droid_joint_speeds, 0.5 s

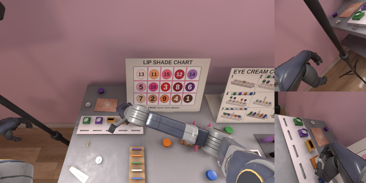R joints 21 36 -87 99 13 -70 40, 398 73 39, 0 0 -100, 82 57 0, 5, tips 18 31 106, 19 59 108, 7 44 65, -10 41 58, -21 41 52. L joints -67 -51 102 77 80 -68 -58, 324 559 43, 0 0 -100, -98 20 0, 45, tips 15 -17 124, 24 -77 126, 6 -77 125, -10 -41 66, -21 -39 59. Torso joints 609. Base. Head 0 53. Camera 107 2 662, 61 0 -80, 0 -100 0

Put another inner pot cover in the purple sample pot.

[-0.15, 0.02, -0.03, 0.15, 0.01, -0.12, 0.03, 0.87, 0.000, -0.004, -0.001, -0.002, 0.010, 0.000, 0.000, -0.001, 0.015, 0.000, -0.002, 0.013, -0.002, 0.000, 0.004, 0.00, 0.00, 0.00, 0.00, 0.00, 0.00, 0.00, 0.52, 0.000, 0.000, 0.000, 0.000, 0.000, 0.000, 0.000, 0.000, 0.000, 0.000, 0.000, 0.000, 0.000, 0.000, 0.000, 0.001, 0.000, 0.000, 0.000, 0.00, 0.00]
